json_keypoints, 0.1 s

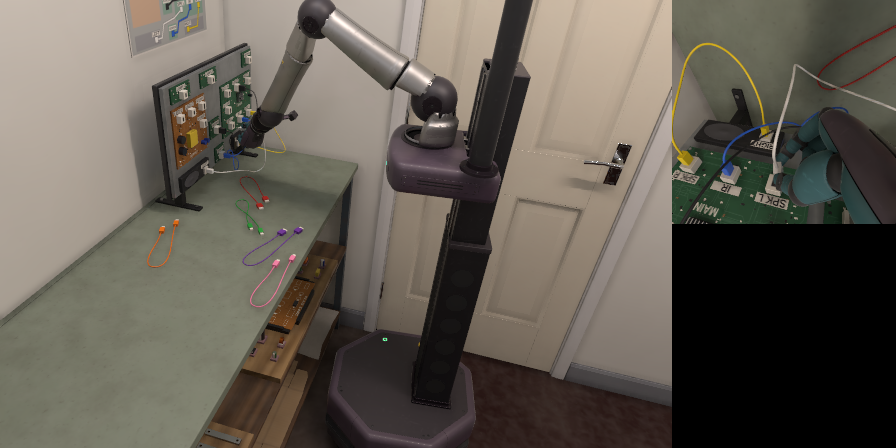R 650 -286 1019, 69 -73 -4, -1 5 -100, 0, tips 10 37 124, 17 57 125, 7 45 63, -10 43 56, -22 42 51. Base. Camera 144 1252 1667, 9 -84 -53, -99 -15 7
{"arm": {"points": [567.7, -198.7, 1023.9, 650.1, -286.3, 1028.7, 649.9, -285.4, 1008.7], "thumb": [9.9, 36.9, 123.8], "index": [16.6, 57.3, 125.1], "middle": [6.8, 44.7, 62.8], "ring": [-10.0, 43.2, 55.9], "little": [-22.1, 42.1, 50.7]}, "base": [0.0, 0.0, 0.000]}

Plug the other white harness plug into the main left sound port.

{"arm": {"points": [581.8, -207.6, 1023.2, 664.5, -295.0, 1027.9, 664.2, -294.0, 1007.8], "thumb": [19.5, 63.5, 112.6], "index": [20.9, 32.0, 112.7], "ring": [-10.0, 43.4, 55.8], "little": [-21.7, 42.1, 50.6]}, "base": [0.1, 0.0, 0.000]}
